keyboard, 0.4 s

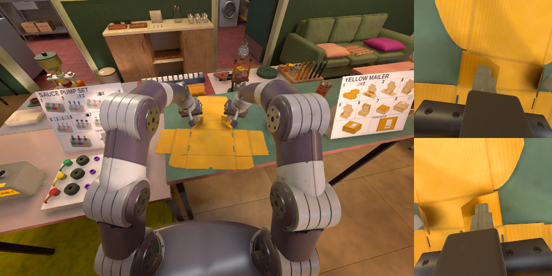R 100 511 562, -20 90 39, 97 23 -3, 0. L -54 510 566, 23 90 38, 97 -24 -3, 0. Base. Head 0 49. Camera 556, -1 76 65, 100 1 0

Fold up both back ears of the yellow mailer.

R> a9 f18 l1 L> d8 f18 j1
